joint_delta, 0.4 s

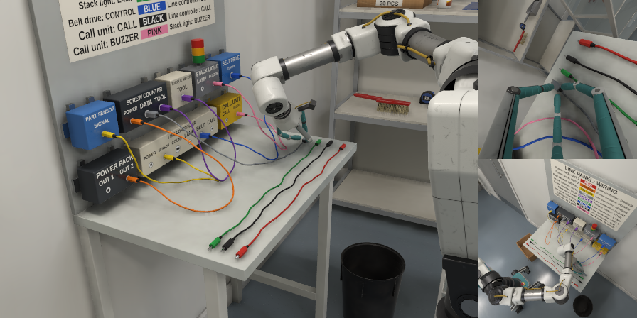R joints 109 48 -116 90 -123 102 126, 602 -479 34, 6 -76 -64, -6 64 -77, 18, tips 0 -15 200, 14 8 200, -14 8 200. Torso joints 246. Base. Camera -56 759 584, 54 -73 -41, -81 -58 -4

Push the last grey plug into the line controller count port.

R498505500500494491499500t500500500i500500500m500500500 B500500500
